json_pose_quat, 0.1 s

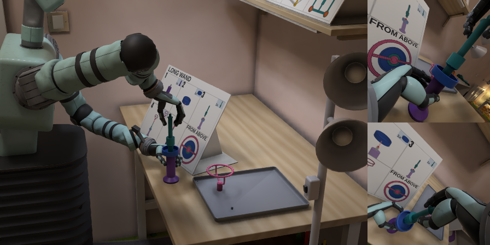R 457 -120 950, -1 0 -100, 100 -6 -1, 22, tips 13 22 104, 18 57 105, 3 57 105. L 457 -117 804, 0 -99 -17, -100 0 0, 23, tips 13 -21 104, 19 -56 105, 2 -56 105. Base. Camera 155 -1522 1555, 22 89 -39, 97 -24 0
{"right": {"position": [0.457, -0.120, 0.950], "rotation": [0.001, -0.729, -0.685, 0.004], "gripper": 0.022, "thumb": [0.013, 0.022, 0.104], "index": [0.018, 0.057, 0.105], "middle": [0.003, 0.057, 0.105]}, "left": {"position": [0.457, -0.117, 0.804], "rotation": [0.456, 0.539, -0.542, 0.455], "gripper": 0.023, "thumb": [0.013, -0.021, 0.104], "index": [0.019, -0.056, 0.105], "middle": [0.002, -0.056, 0.105]}, "base": [0.000, 0.000, 0.000]}

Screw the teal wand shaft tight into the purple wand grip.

{"right": {"position": [0.457, -0.122, 0.950], "rotation": [0.003, -0.549, -0.836, 0.000], "thumb": [0.013, 0.021, 0.104], "middle": [0.003, 0.057, 0.106]}, "left": {"position": [0.457, -0.117, 0.800], "rotation": [0.455, 0.541, -0.543, 0.453], "gripper": 0.008, "thumb": [0.015, -0.065, 0.079], "index": [0.016, -0.026, 0.091], "middle": [0.004, -0.039, 0.097]}}
